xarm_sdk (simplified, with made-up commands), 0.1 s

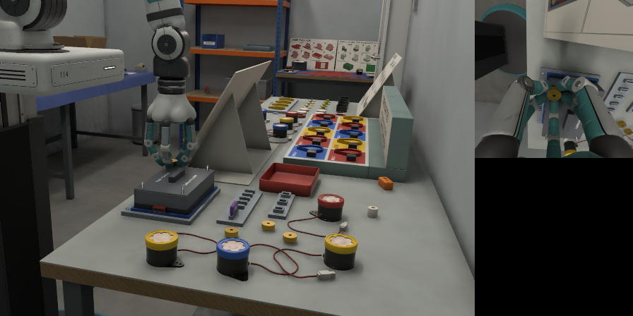R 369 35 873, 0 0 -100, 70 -72 0, 26, tips 0 -21 146, 19 -6 147, 13 17 147, -12 16 147, -19 -6 147. Base. Camera 761 -900 1168, -24 93 -28, 97 26 4
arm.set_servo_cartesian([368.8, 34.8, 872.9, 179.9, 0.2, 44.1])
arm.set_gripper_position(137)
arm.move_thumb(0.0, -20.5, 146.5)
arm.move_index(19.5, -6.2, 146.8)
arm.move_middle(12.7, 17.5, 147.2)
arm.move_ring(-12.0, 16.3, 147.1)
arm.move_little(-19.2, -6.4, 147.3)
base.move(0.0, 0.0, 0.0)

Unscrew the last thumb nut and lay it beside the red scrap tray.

arm.set_servo_cartesian([369.2, 34.9, 872.5, 179.9, 0.3, 35.6])
arm.set_gripper_position(39)
arm.move_thumb(0.0, -18.4, 146.4)
arm.move_index(16.1, -5.3, 145.8)
arm.move_middle(10.2, 13.5, 146.1)
arm.move_ring(-9.5, 12.9, 146.1)
arm.move_little(-15.4, -4.4, 145.8)
